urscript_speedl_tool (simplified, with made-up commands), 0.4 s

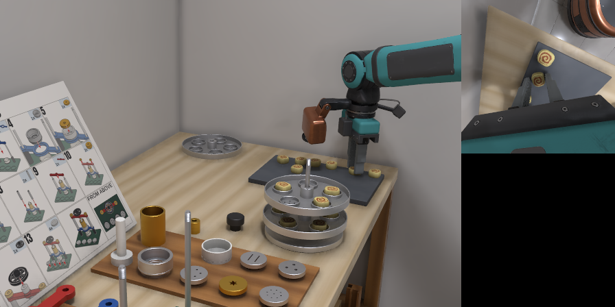R 299 504 1300, 0 100 0, 20 0 -98, 30. Camera 536, 1 35 94, 100 -2 0

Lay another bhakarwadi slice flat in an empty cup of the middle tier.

speedl(in_tool([-0.001, 0.000, -0.014, 0.00, 0.01, 0.01]), a=5)
rq_move(198)
